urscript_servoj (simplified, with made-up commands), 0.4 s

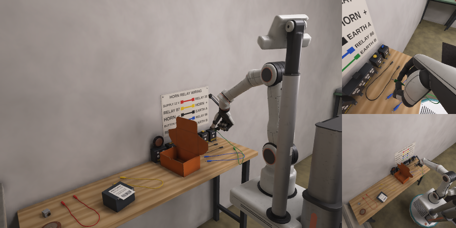R joints 10 3 118 -30 40 84, 619 -102 185, 34 37 -86, 20 -93 -32, 0, tips 25 54 154, 26 78 157, 9 64 89, -14 61 79, -32 60 72. Torso joints 480. Base. Camera -528 894 761, 83 -48 -28, -51 -86 -5
servoj([0.1705, 0.0540, 2.0537, -0.5317, 0.7048, 1.4577])
rq_move(255)
set_thumb([0.025, 0.054, 0.154])
set_index([0.026, 0.078, 0.157])
set_middle([0.009, 0.064, 0.089])
set_ring([-0.014, 0.061, 0.079])
set_little([-0.032, 0.060, 0.072])
set_torso([0.480])
set_base([0.000, 0.000, 0.0000])

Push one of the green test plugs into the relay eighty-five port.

servoj([0.0472, 0.2977, 1.9145, -0.4937, 0.7732, 1.5622])
set_thumb([0.030, 0.083, 0.135])
set_index([0.032, 0.052, 0.139])
set_ring([-0.015, 0.061, 0.078])
set_little([-0.031, 0.060, 0.072])
